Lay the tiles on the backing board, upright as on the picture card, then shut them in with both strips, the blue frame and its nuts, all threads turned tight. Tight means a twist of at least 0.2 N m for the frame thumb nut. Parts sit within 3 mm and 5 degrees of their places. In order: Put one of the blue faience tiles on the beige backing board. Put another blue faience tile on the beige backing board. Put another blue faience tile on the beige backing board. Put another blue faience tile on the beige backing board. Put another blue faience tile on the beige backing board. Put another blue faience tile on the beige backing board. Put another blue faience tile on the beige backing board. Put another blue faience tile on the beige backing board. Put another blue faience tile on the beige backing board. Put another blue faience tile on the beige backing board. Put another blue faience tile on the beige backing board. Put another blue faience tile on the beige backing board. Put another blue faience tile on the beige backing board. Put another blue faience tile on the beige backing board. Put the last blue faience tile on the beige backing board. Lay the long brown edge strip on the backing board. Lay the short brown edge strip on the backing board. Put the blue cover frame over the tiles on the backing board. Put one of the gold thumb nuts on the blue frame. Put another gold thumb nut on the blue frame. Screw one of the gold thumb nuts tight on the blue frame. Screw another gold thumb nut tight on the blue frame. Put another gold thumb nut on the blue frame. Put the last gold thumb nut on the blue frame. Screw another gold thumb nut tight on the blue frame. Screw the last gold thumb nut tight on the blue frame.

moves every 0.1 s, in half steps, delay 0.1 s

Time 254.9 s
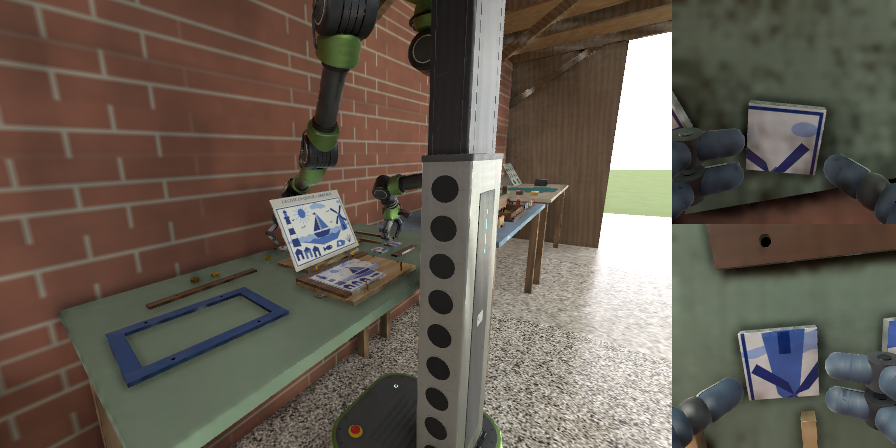C512 R558585555501600500432500426049t500467630i512533631m488532631e613505495 L445584555500600500414500449048t500533629i512468631m488468631e488494489

R503518499 L503520499
R503526499500498500500 L503528499
R503524499 L501526496
R501516498t500504500i500495500m500496500 L501518498t500496500i500504500m500504500
Rt500505500m500495500 Lt500495500i500505500m500505500
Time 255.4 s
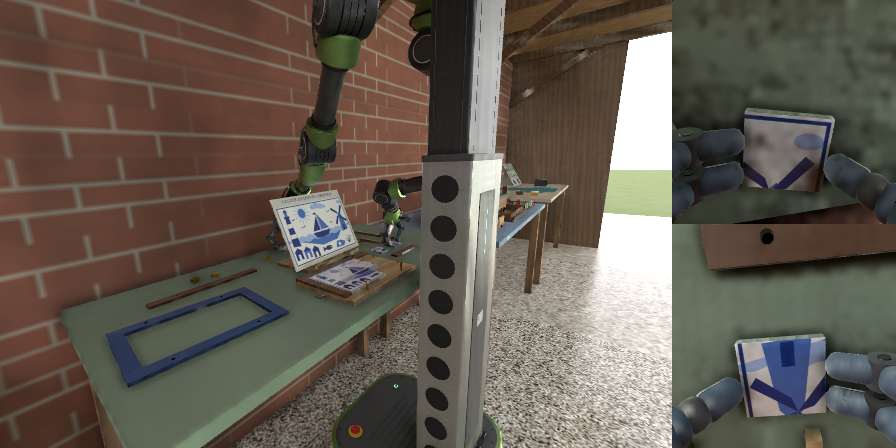C512 R558589556501600499433500426049t500467630i512533631m488532631e612505495 L445589555500600500414500449048t500533629i512468631m488468631e487491493

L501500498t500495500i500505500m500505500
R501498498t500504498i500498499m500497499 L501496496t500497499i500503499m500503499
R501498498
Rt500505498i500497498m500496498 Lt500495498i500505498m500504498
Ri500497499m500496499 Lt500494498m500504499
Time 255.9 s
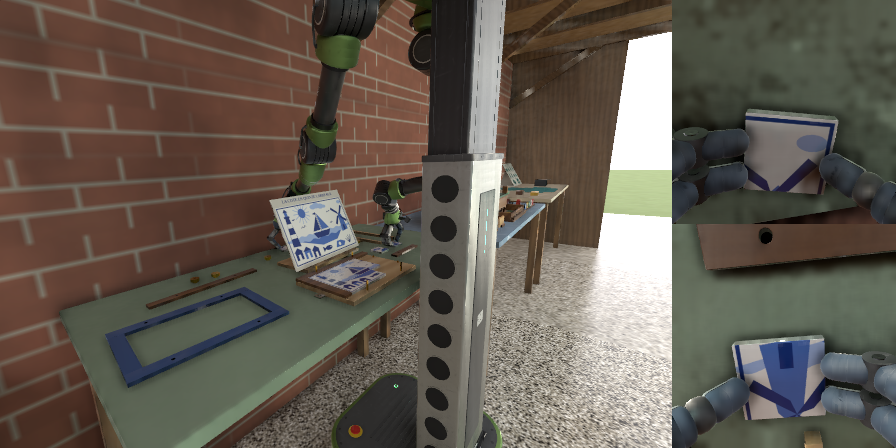C512 R558589555501600499433500426042t500471629i512530631m488530631e612505495 L445589555500600500414500449042t500530629i512471631m488471631e486490493

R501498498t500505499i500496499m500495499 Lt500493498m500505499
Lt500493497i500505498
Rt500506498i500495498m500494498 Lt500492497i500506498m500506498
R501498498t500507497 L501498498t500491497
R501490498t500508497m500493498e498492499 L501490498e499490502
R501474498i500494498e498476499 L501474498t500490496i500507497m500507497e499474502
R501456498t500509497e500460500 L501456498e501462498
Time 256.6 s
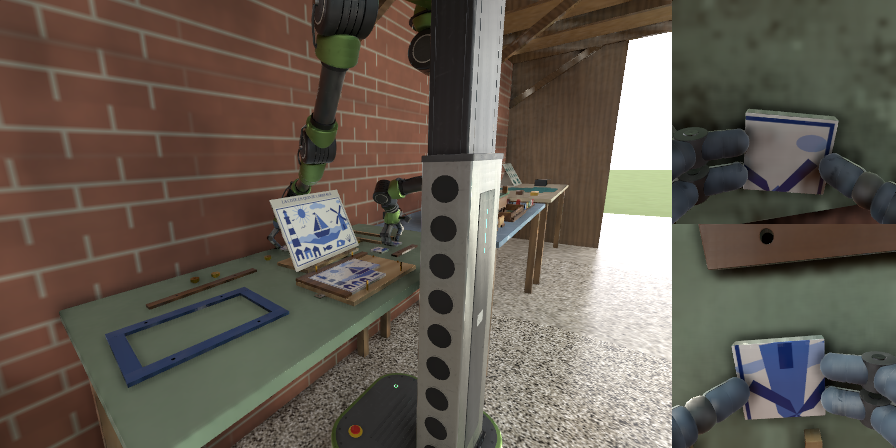C512 R558588556501600499433500426042t500470629i512530631m488530631e613505495 L445588555500600500414500449040t500529629i512472631m488472631e486490493

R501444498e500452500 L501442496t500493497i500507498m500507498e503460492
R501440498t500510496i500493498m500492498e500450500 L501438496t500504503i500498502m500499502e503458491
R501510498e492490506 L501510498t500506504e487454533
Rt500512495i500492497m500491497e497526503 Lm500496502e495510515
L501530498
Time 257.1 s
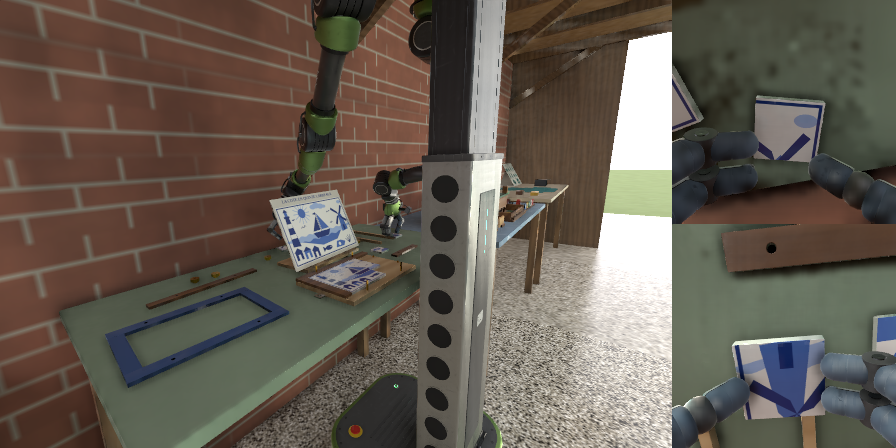C512 R559582555501600499433500426042t500471629i512530631m488530631e612496495 L446582554500600500414500449031t500525629i512476630m488476630e486481493

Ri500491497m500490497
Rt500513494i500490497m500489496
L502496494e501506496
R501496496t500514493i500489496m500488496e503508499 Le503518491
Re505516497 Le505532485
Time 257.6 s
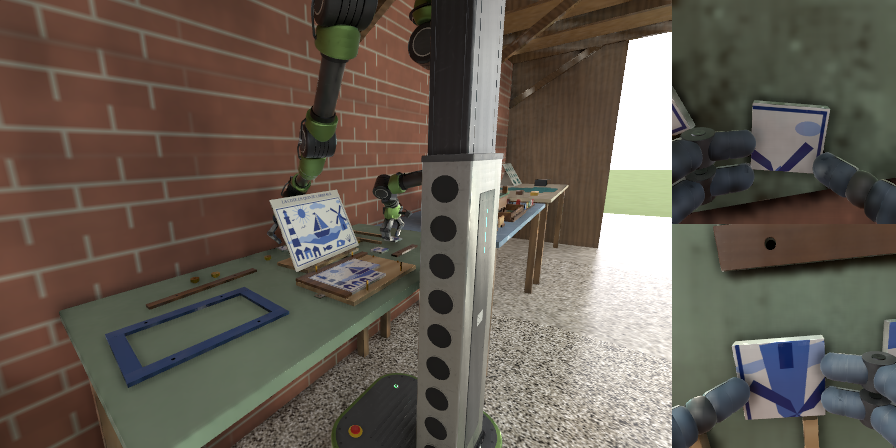C512 R558584556501600499433500426042t500471629i512530631m488530631e613500495 L446584555500600500414500449034t500526629i512475630m488475630e486486493

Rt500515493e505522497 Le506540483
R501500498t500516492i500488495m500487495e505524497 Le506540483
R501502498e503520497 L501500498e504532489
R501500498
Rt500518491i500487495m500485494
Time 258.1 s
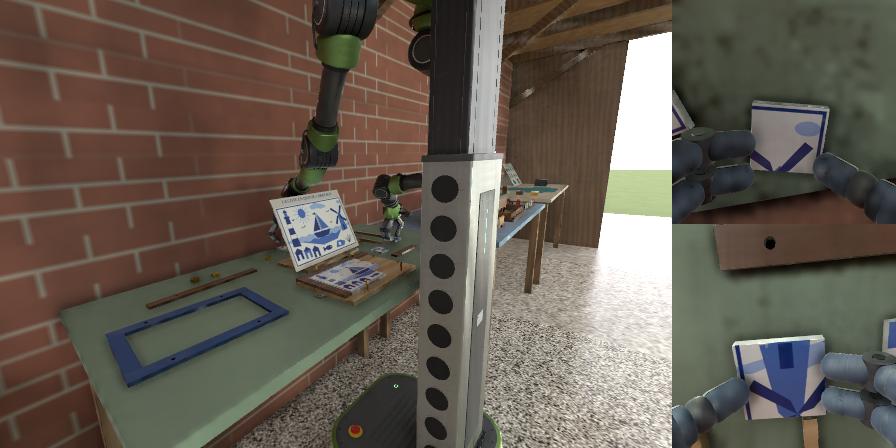C512 R558584556501600499433500426042t500471629i512530631m488530631e614504494 L445584555500600500414500449034t500526629i512475630m488475630e488494489

hold
hold
Rt500519490i500485494m500484494 Lt500506500i500494500m500494500
Lt500507500i500493500m500493500
hold
hold
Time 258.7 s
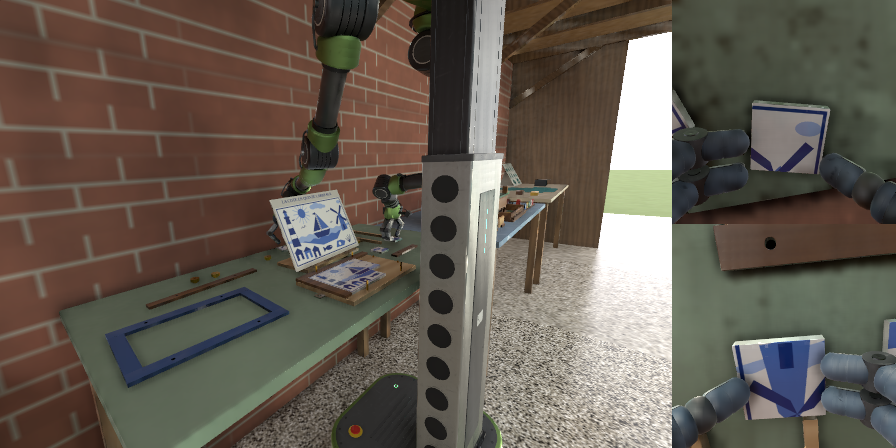C512 R558584556501600499433500426042t500471629i512530631m488530631e614505494 L445584555500600500414500449044t500531630i512470631m488470630e488495489

hold
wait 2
L499504496
L499512496500498500500
L499524496
L499530497
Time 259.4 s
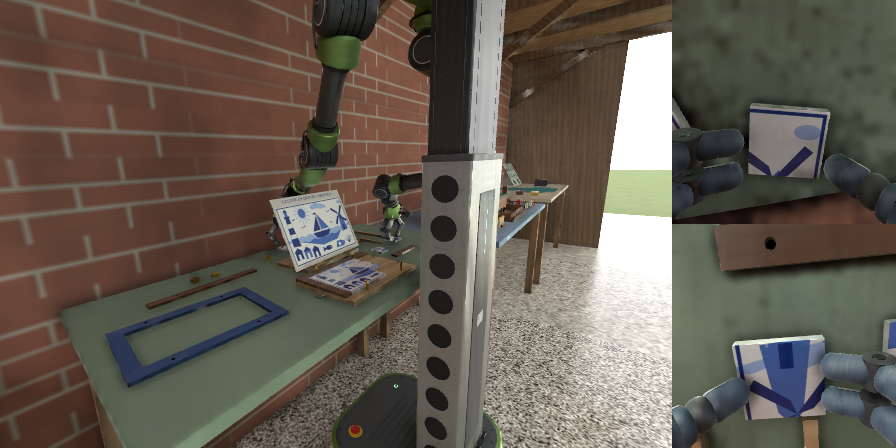C512 R558584556501600499433500426042t500471629i512530631m488530631e614505494 L445586554500600500414500449048t500533629i512468631m488468630e488494489

L499526496500498500500
L499516497t500495500i500505500m500505500
hold
L501498498t500501500i500502500m500500501
Lt500496498i500502499m500502499
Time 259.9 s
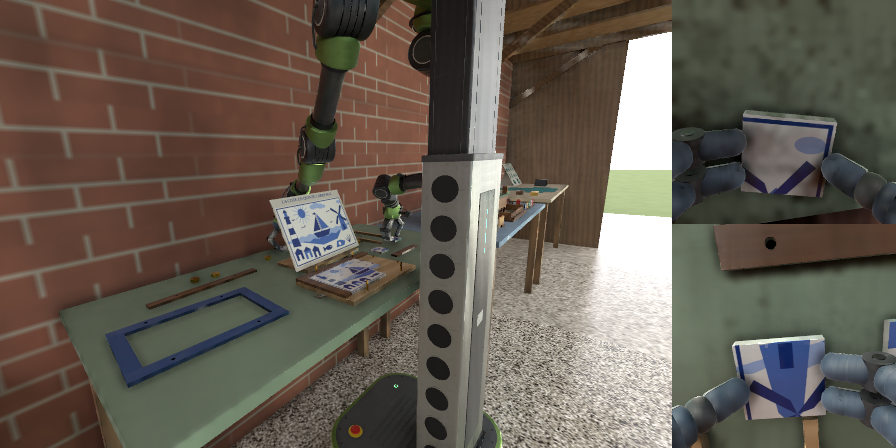C512 R558584556501600499433500426042t500471629i512530631m488530631e614505494 L445590555500600500415500448045t500531630i512470631m488470631e486490494

L501498496
Lt500495499i500503499m500503499
hold
Lm500503499
Lt500496499i500504499m500504499
Lt500495498i500505499m500505499
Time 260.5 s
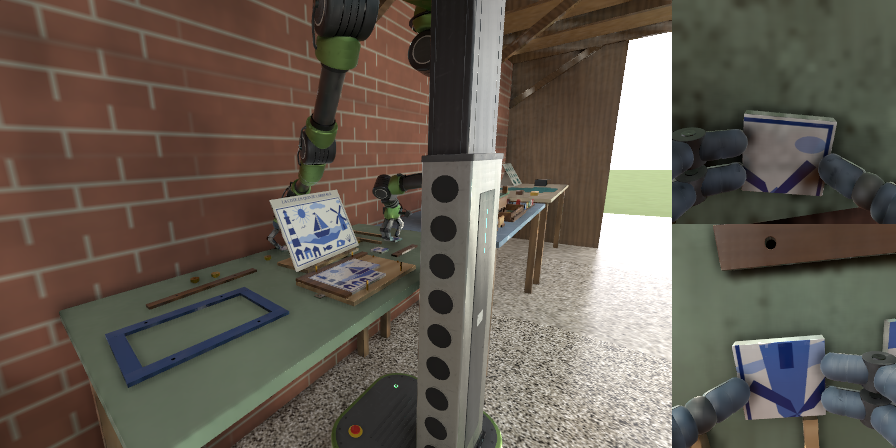C512 R558584556501600499433500426042t500471629i512530631m488530631e614505494 L445589554500600500415500448043t500530629i512470630m488470630e486491493

Lt500494498
hold
L501496498t500493497i500506498m500506498
L501494498
L501492498t500492497i500507498m500507498
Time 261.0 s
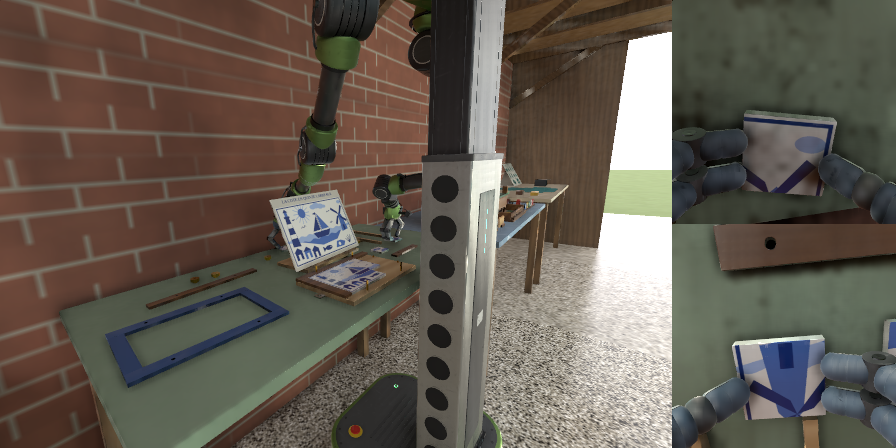C512 R558584556501600499433500426042t500471629i512530631m488530631e614505494 L445589554500600499415500448042t500529629i512470631m488470631e486491493

L501488498
L501482498t500491496i500508497m500508497
L501478496
L501478498t500489496i500509497m500509497
hold
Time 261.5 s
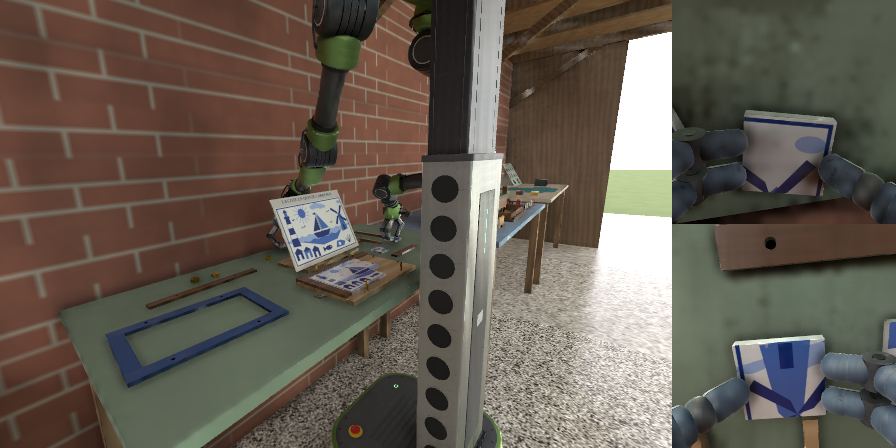C512 R558584556501600499433500426042t500471629i512530631m488530631e614505494 L445586554500600500415500448042t500529629i512470631m488470631e487493491

hold
Lt500487495i500510497m500510497
hold
Lt500486494i500511496m500511496
R501496498 L499496496
R501486498e500488500 L501486496e501490498
R501470498e499472502 L501470496t500485493i500513496m500513496e500472500
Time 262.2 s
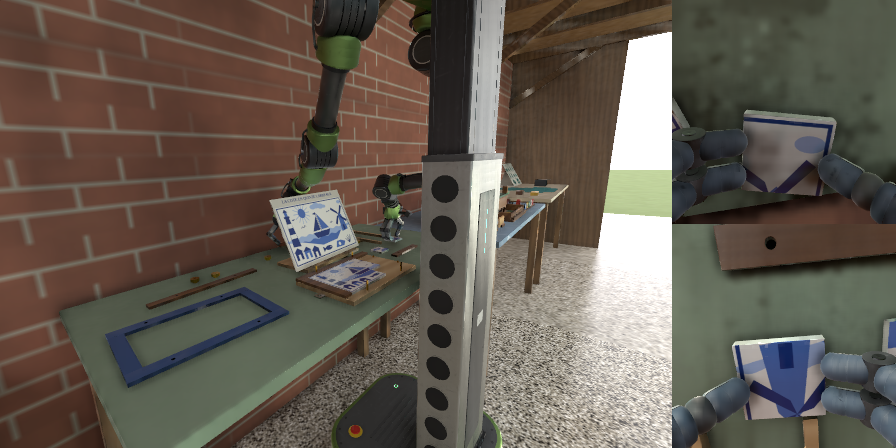C512 R558584556501600499433500426042t500471629i512530631m488530631e614505494 L445585554500600500415500448042t500529629i512470631m488470631e487494490

R501454498e500456500 L501452498e500456500
R501442498e502450501 L501440498t500484492i500514495m500514495e501454496
R501442496e502450501 L501440498e501454496
R499444496e500452500 L501446498t500483491e501454498
R499450497e499454502 L501452496t500482491i500515494m500515494e500454500
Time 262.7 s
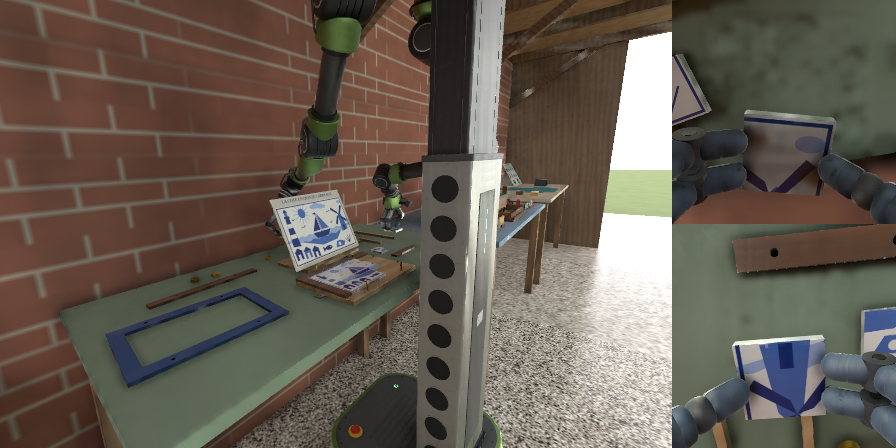C512 R559572556501600499433500426042t500471629i512530631m488530631e614496494 L445573554500600500415500448042t500529629i512470631m488470631e488486489

R500454500e497454501 L501454498e499452502
R501454498e497454501 L501454498t500481491i500516494m500516494e499452502
R501460498e497454501 L501458498e499450504
R501472498e497462503 L501472498t500480489i500517493m500517493e497454508
R501488498e497478503 Le497470508
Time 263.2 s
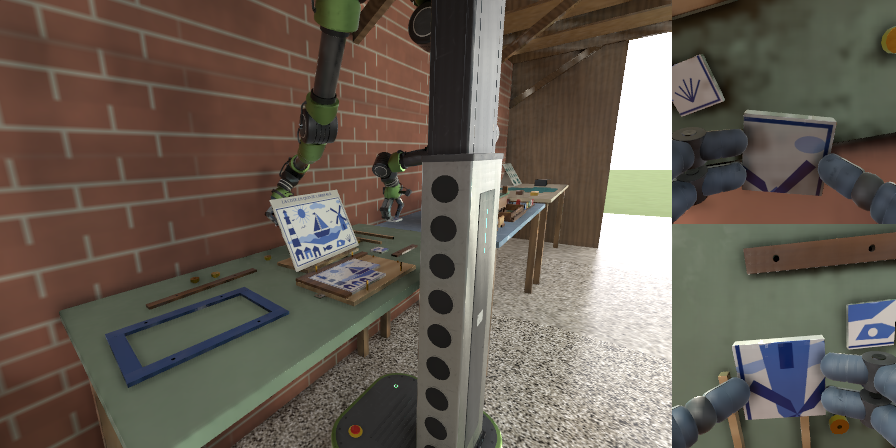C512 R558562556501600499433500426042t500471629i512530631m488530631e614485494 L445563554500600500415500448042t500529629i512470631m488470631e488475489

Re497492501 L499496497
hold
hold
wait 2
L498500493500498500500
L492502485500494500500
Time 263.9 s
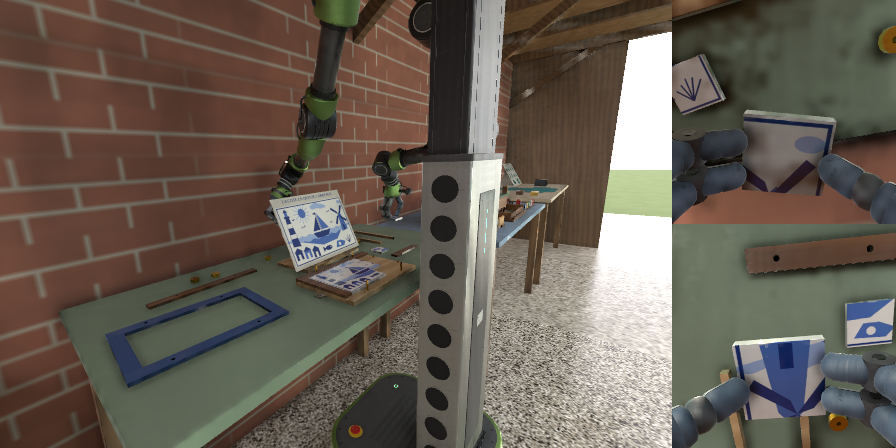C512 R558562556501600499433500426042t500471629i512530631m488530631e614482494 L445563554500600500415500448042t500529629i512470631m488470631e487471490

L479508461500486500500
L464516437500476500500
L446524410500466500500
L434526391500456500500
L427526378500450500500
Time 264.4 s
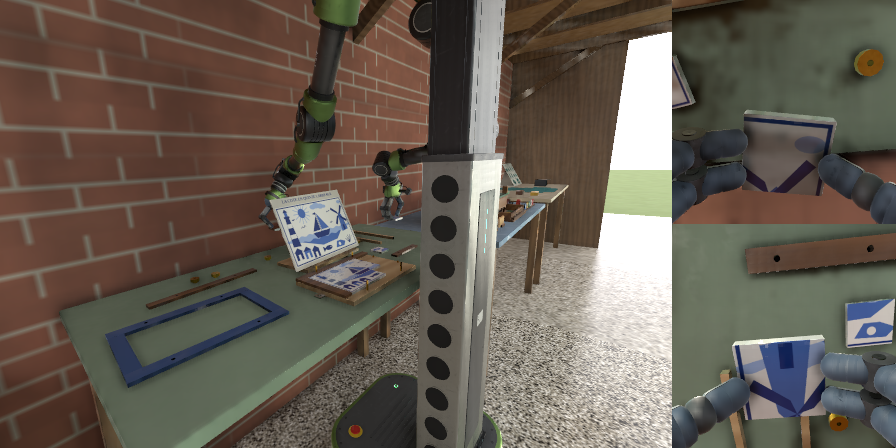C512 R558562556501600499433500426042t500471629i512530631m488530631e614482494 L439566545500600500423500437042t500529629i512470631m488470631e485475484

L427526372501446498500
L432522369501442498500
L440518366503438499500
L452512361503432499500
L464508357503428499500
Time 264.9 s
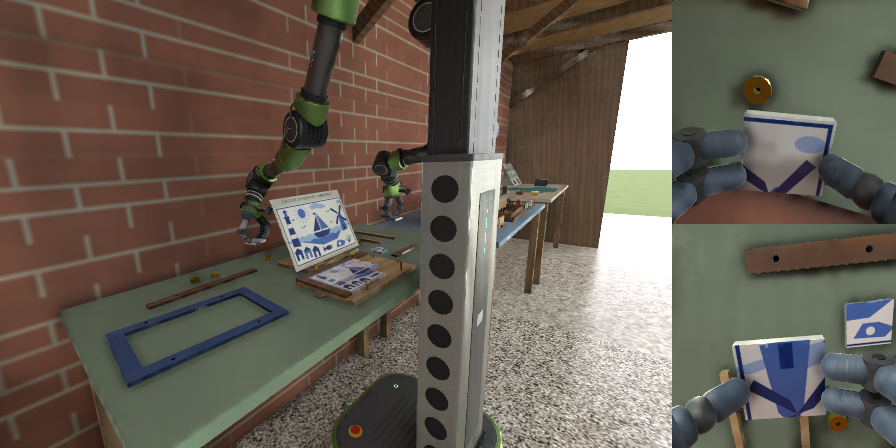C512 R558562556501600499433500426042t500471629i512530631m488530631e614482494 L423572516502600501457502410042t500529629i512470631m488470631e479480470

L484504355503422499500
L503500355503416499500
L529498364504410499500
L553498374506408502500
L582502390504408506500
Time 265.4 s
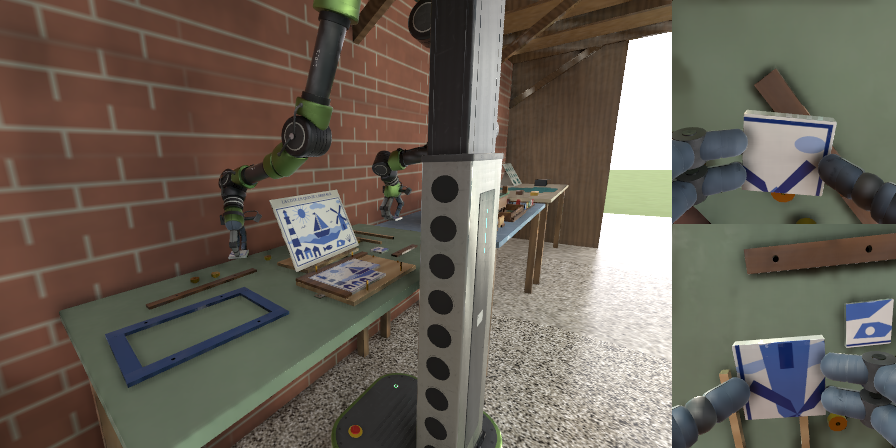C512 R558562555501600499433500426042t500471629i512530631m488530631e614482494 L419573483501600506520505402042t500529629i512470631m488470631e483486452

L604504406506406508500
L625504431505406510500
L636502453503408510500
L644500479503412505500
L645496503502414501500
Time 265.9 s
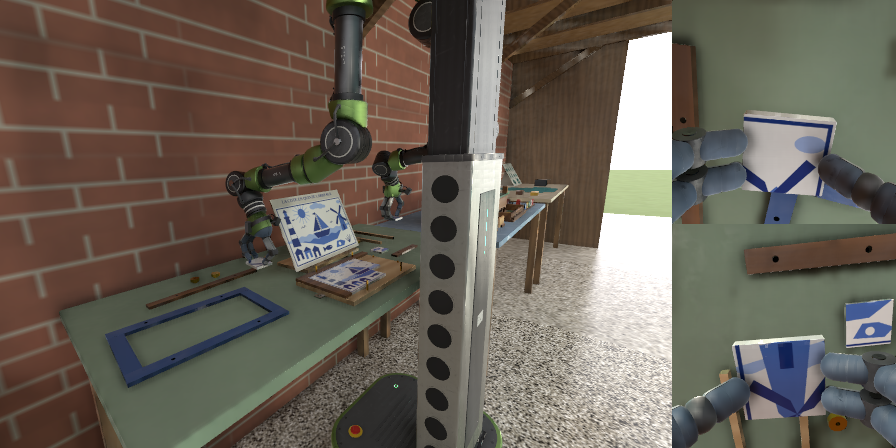C512 R558562555501600499433500426042t500471629i512530631m488530631e614482494 L443574463489599507581513442042t500529629i512470631m488470631e510491434

L643496525500420494500
L638496541498426489500
L633498556496430486500
L628500565496434488500
L625502574496438492500
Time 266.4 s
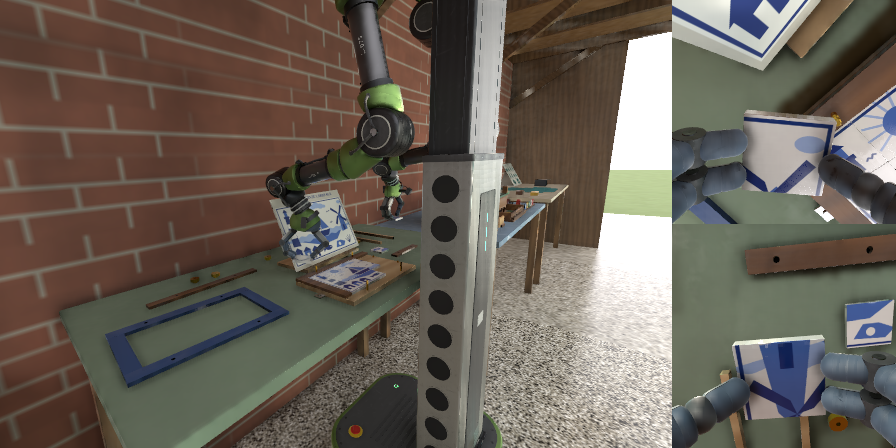C512 R558562555501600499433500426042t500471629i512530631m488530631e614482494 L479573470491600496599509507042t500529629i512470631m488470631e527487417

L620504581497440497500
L619506585500440500500
Rt500520489i500485495m500483493 L618506589506440500500
L618508587511442498500
L613508583516446497500
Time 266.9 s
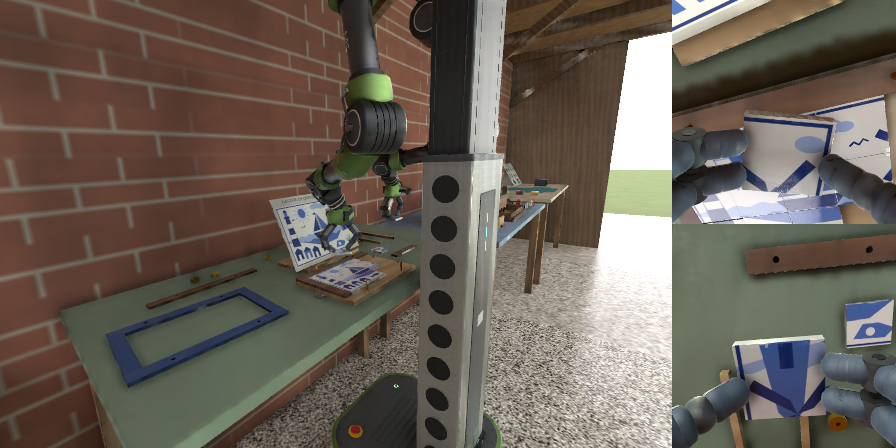C512 R558561555501600500433500426042t500471629i512530631m488530631e614482494 L504574486495599491587509548042t500529629i512470631m488470631e517486407

L595512568516456495500
L571516552515468494500
L542526531510480495500
L521534518
L508530509
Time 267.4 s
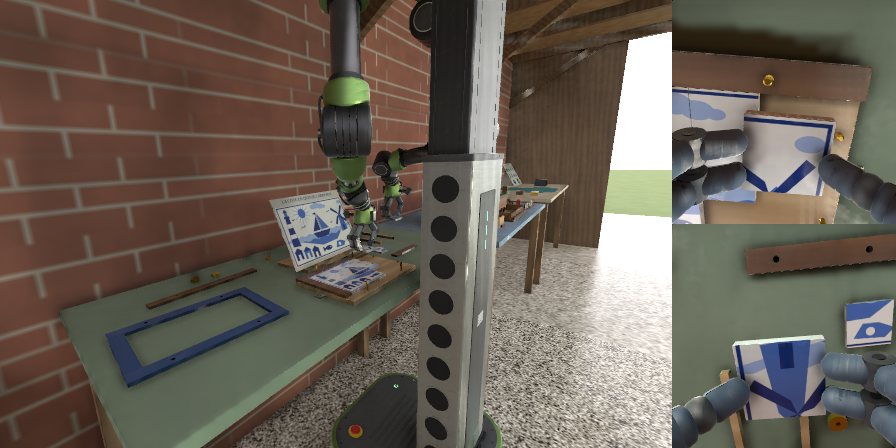C512 R558562555501600499433500426042t500471629i512530631m488530631e614482494 L523577500499600498567502574042t500529629i512470631m488470631e505487409

L503520503
L500510500
L500504500502500501500
hold
hold
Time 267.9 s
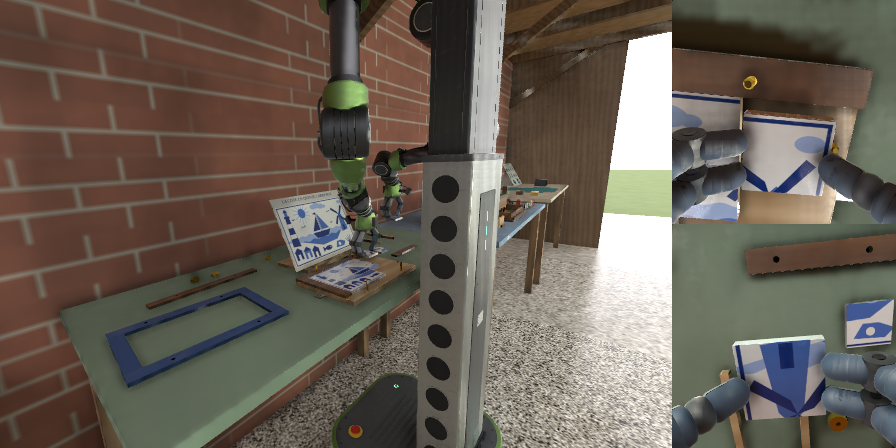C512 R558562555501600499433500426042t500471629i512530631m488530631e614482494 L524582501500600499566501575042t500529629i512470631m488470631e505488411

hold
hold
hold
L499500502
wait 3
L501506498
L499512497
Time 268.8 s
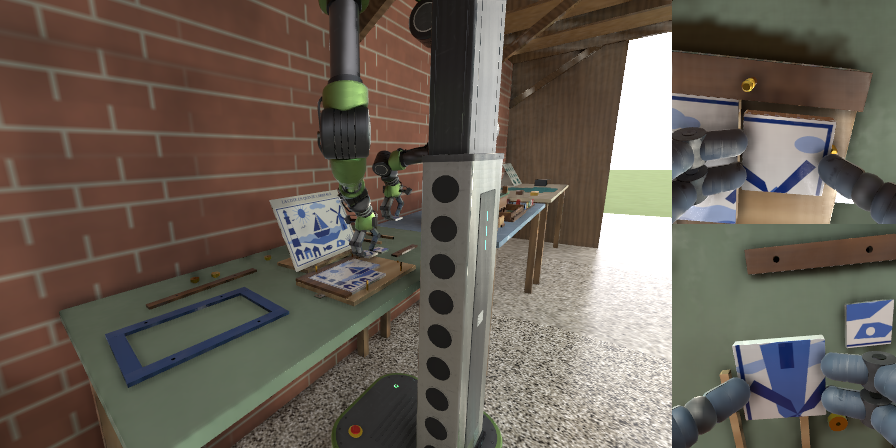C512 R558562555501600499433500426042t500471629i512530631m488530631e614482494 L524582502500600500566500575042t500529629i512470631m488470631e505488411

L497518495
L495516496500498500500
L495512496
L494504500
L494502500
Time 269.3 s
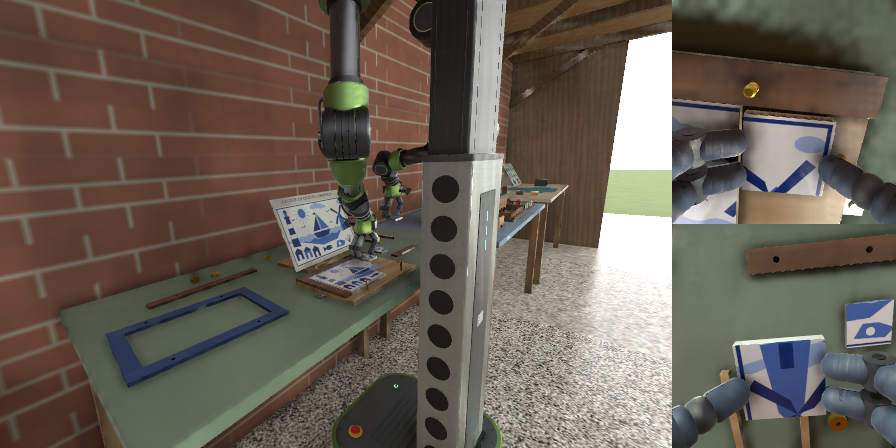C512 R558562555501600499433500426042t500471629i512530631m488530631e614482494 L524585501500600500566500575042t500529629i512470631m488470631e505488412

L492500499
L494502498
L496504499t500485493i500513495m500513495
Lt500495498i500505499m500505499
Lt500501500i500499500m500499500
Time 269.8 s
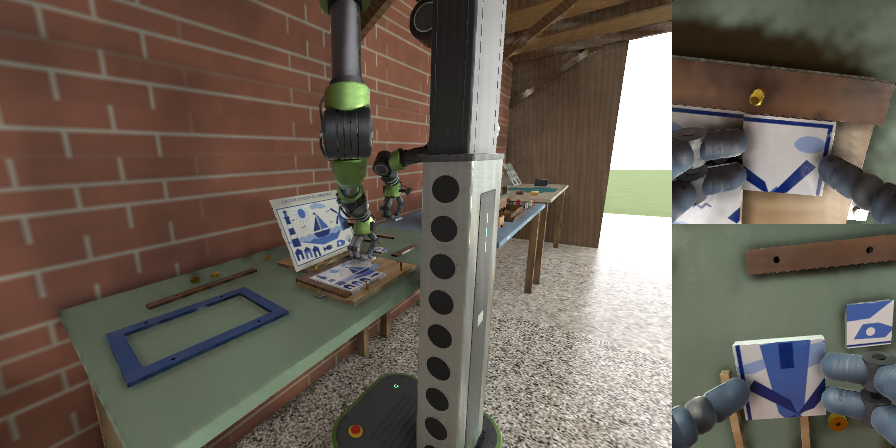C512 R559561555501600499433500426042t500471629i512530631m488530631e614482494 L523585501500600500566500575042t500529629i512470631m488470631e506488412

Lt500502500i500498500m500498500
Lt500502500i500497500m500497500
Lm500497501
hold
hold
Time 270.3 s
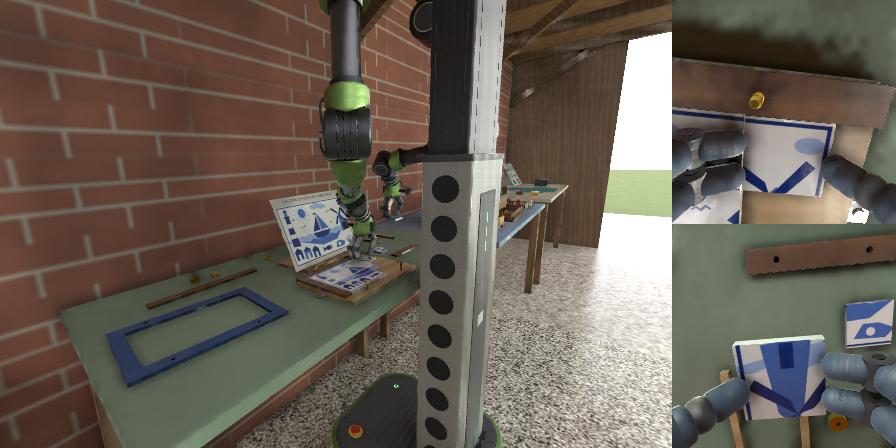C512 R558562555501600499433500426042t500471629i512530631m488530631e614482494 L522586501500600500566500575045t500531629i512469630m488469630e506488412

R499500496 L501494498i500497501m500497501
R496500492 L501486498
R491504482 L501466498i500499501
R484508467 L498450499t500501501i500501500m500501500
R476516447500498500500 L493450496500504500500
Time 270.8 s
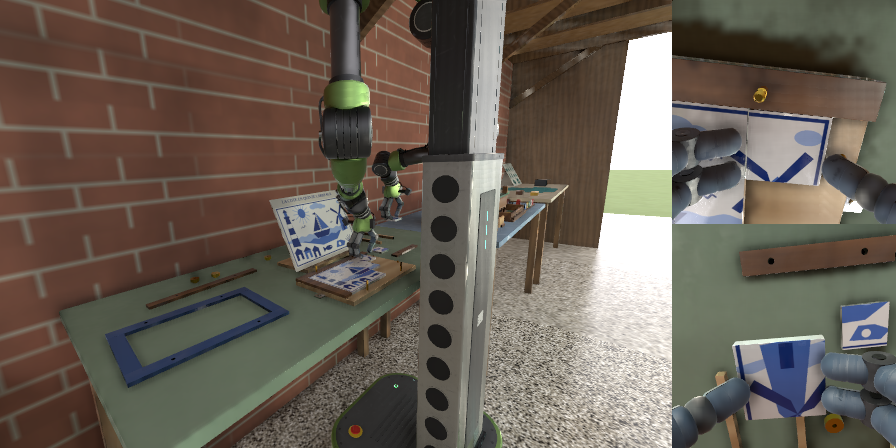C512 R557562553501600500433500426042t500471629i512530631m488530631e614482495 L522582501500600500566500575048t500531629i512467631m488467631e505488411

R469520430 L482462490498508499500
R463522418500496500500 L460478476497516501500t500501500m500501499
R459524408497496501500 L434490463496524501500
R459524402497496501500 L411498444497534501500
R458522399497496501500 L395498435500542500500
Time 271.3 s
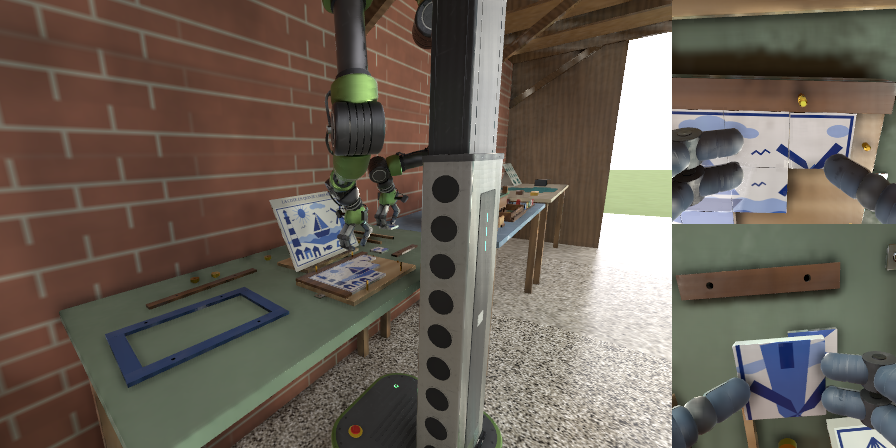C512 R550567536501600500435501424042t500471629i512530631m488530631e619483511 L513575496499600498574502567048t500533629i512468631m488468631e510486406

R461520396497496501500 L387500423500548500500
R463518397496496501500 L385500416501550498500
R466518395495496503500 L385502415499550497500
R466516395494498504500 L384502412499548497500
R470514397494500504500 L383502414497544501500
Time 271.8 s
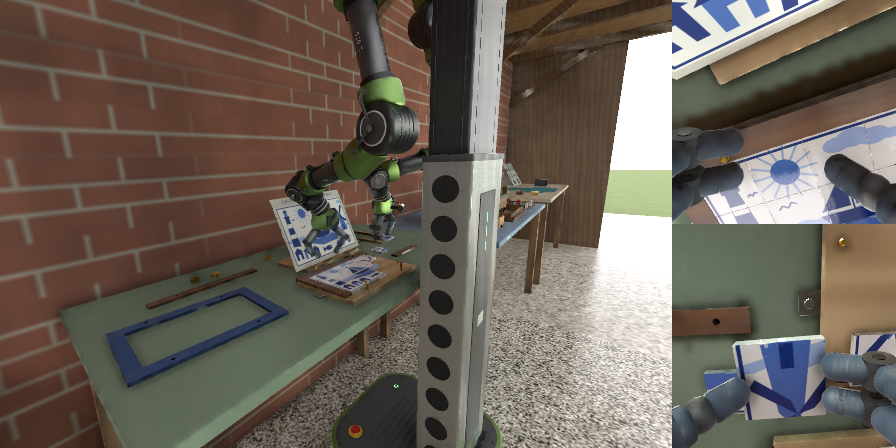C512 R541572513499600500437499422042t500471629i512530631m488530631e608487526 L488575478501600501594499535048t500533629i512468631m488468630e527487414

R472512402494504504500 L382500413499542504500
R476514414495506503500 L379500421499540510500
R481516430497506501500 L376500428499540515500
R489522452499506497500 L372498442499538516500
R495526471501504496500 L372494454497538516500
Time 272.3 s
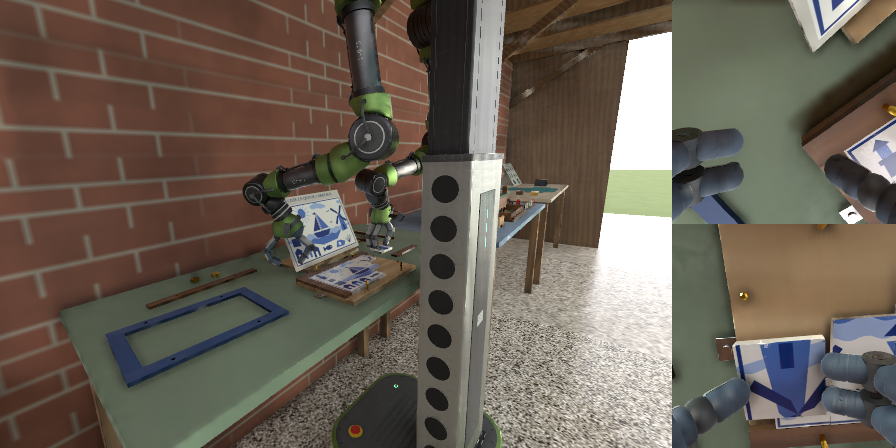C512 R536575493497600498435497424042t500471629i512530631m488530631e595490526 L460575461496600503600504503048t500533629i512468631m488468630e522490430

R498528487502502494500 L383490466495534513500
R497526495 L405486476495528509500
R501518498501500496500 L436488484496518505500
R501510498 L465490492497510503500
R503504499t500519490i500485494m500483492 L486494497
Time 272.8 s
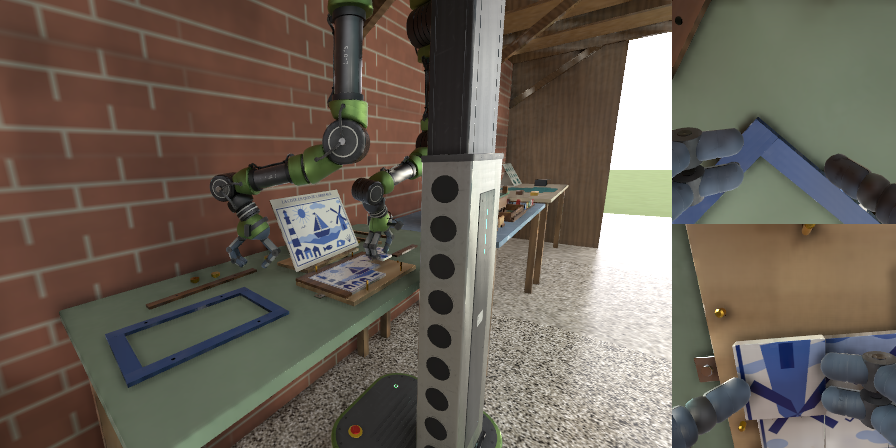C512 R535581491501600500434500425042t500471629i512530631m488530631e588491522 L437573454490599504598511481048t500533629i512468631m488468630e506491436

hold
hold
R502500501
hold
hold
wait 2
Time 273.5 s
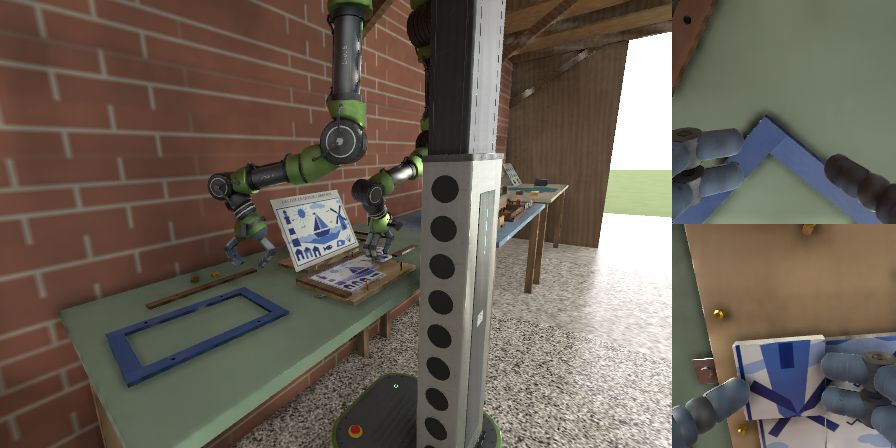C512 R535582491501600500434500425042t500471629i512530631m488530631e588491522 L436573454489599503597511480048t500533629i512468631m488468630e505491436

R504500501
hold
hold
hold
R499506502
R497512501
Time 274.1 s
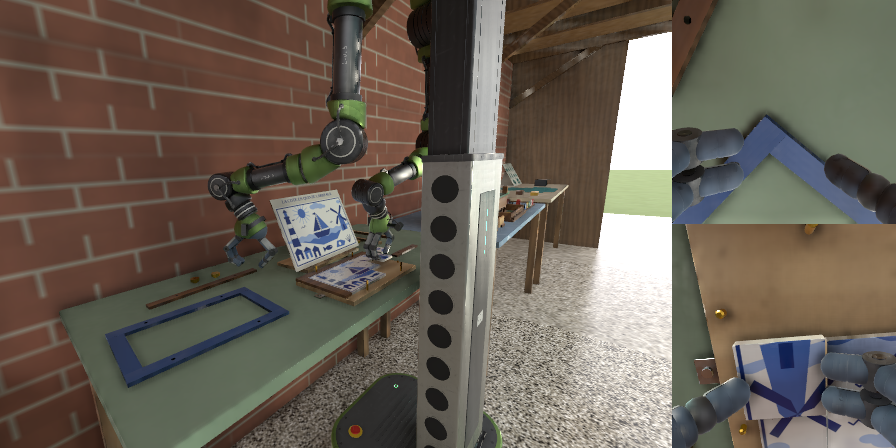C512 R535582491501600500434500425042t500471629i512530631m488530631e588491522 L436573454489599503597511480048t500533629i512468631m488468630e505491436

R495516503
R495516503
R494512500
R496506501500498500500
R494500500
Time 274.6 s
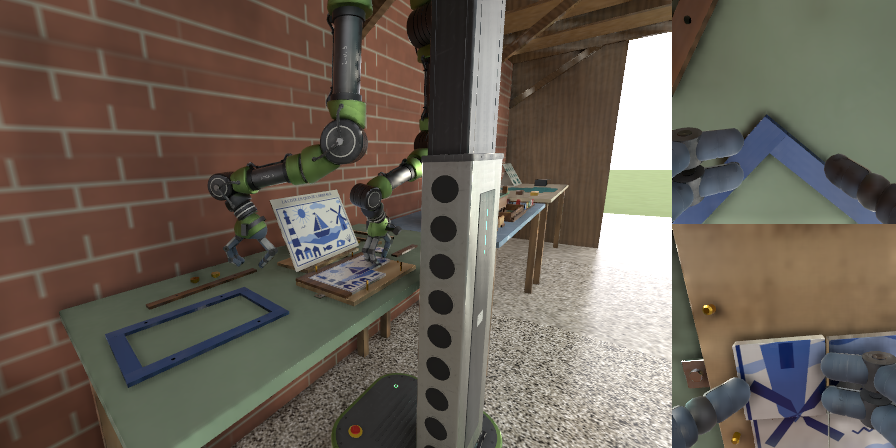C512 R534585491501600500434500425042t500471629i512530631m488530631e586491521 L436573454489599503597511480048t500533629i512468631m488468630e505491436

R496498501
R498502499
R497504501t500515494i500488496m500487495
Rt500505498i500496499m500495499
Rt500499500i500501500m500501500
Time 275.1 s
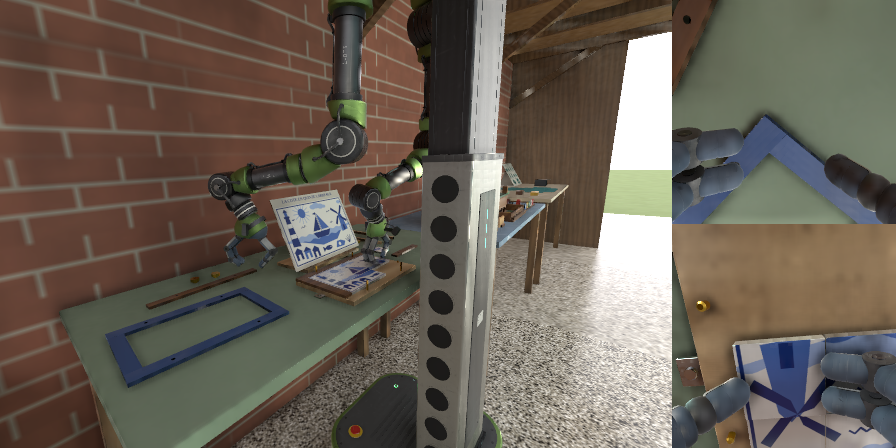C512 R533585491501600500434500425042t500471629i512530631m488530631e585491520 L437573454489599503597511480048t500533629i512468631m488468630e505491436

Rt500498500i500502500m500502500 L500500500
Rt500498500i500503501m500503501
Rt500498500i500503501m500503501
R503502499m500503501
Ri500503501m500503501
Ri500504501m500504501
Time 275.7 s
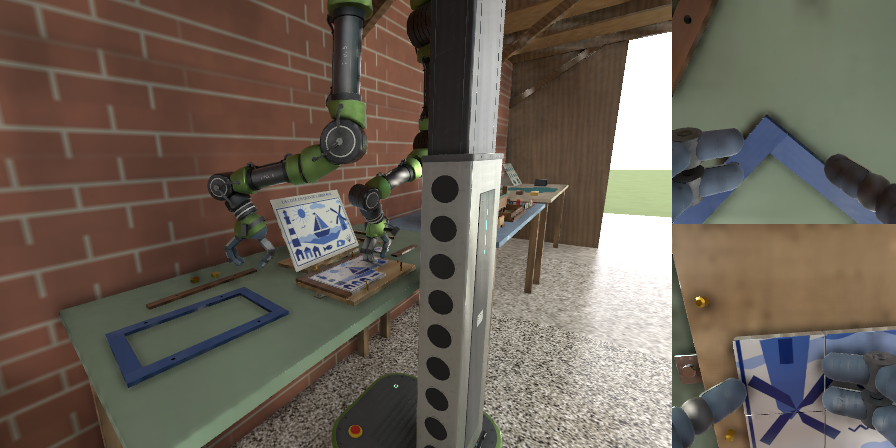C512 R532585492500600500434500424045t500468629i512531631m488531631e586491520 L436573454489599503597511480048t500533629i512468631m488468630e505491436

hold
Ri500504502
Ri500504502m500504502
R503500499i500504502m500504502
R503494499i500504502
R503486499500500500500i500504502
R503466499499500502500i500502501
R501450503499500504500t500499501i500498499m500498499
